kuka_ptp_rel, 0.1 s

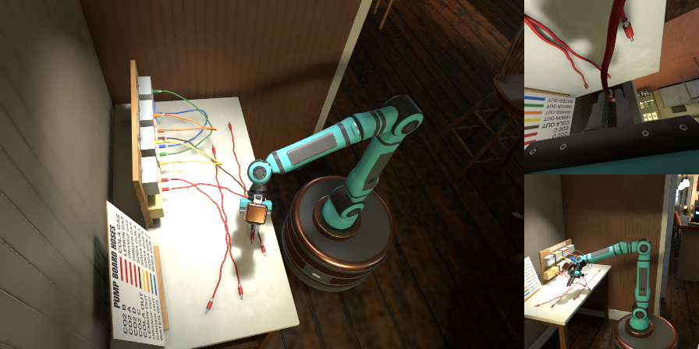R joints -2 -5 116 53 60 -92, 645 174 131, 26 70 -66, -94 35 0, 13. Camera 908 648 1229, -28 -52 -81, -94 31 12

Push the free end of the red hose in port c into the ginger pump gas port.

PTP_REL {A1 1.93, A2 -0.45, A3 -0.59, A4 -0.52, A5 0.17, A6 1.33}
GRIP(0.0)
